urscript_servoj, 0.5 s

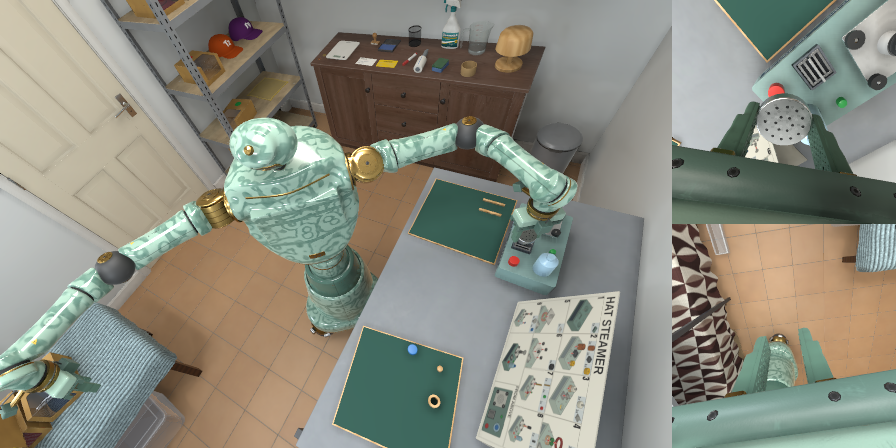R joints 114 64 -95 41 -140 130 -35, 460 -644 277, 0 0 -100, -57 -82 0, 32. L joints 57 95 -47 85 132 -117 26, 342 628 209, 1 0 -100, 8 100 0, 52. Torso joints 370. Base. Camera 734 150 1072, -58 -5 -81, 19 96 -19
servoj([1.9860, 1.1084, -1.6586, 0.7234, -2.4483, 2.2659, -0.6091]) # right
rq_move(181) # right
servoj([0.9997, 1.6583, -0.8156, 1.4806, 2.2987, -2.0373, 0.4491]) # left
rq_move(134) # left
set_torso([0.370])
set_base([0.000, 0.000, 0.0000])

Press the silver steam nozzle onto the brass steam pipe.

servoj([1.9857, 1.1072, -1.6587, 0.7220, -2.4485, 2.2655, -0.6091]) # right
servoj([1.0284, 1.6699, -0.7240, 1.0840, 2.3068, -2.2266, 0.0601]) # left
rq_move(154) # left
set_base([0.000, 0.000, -0.0001])
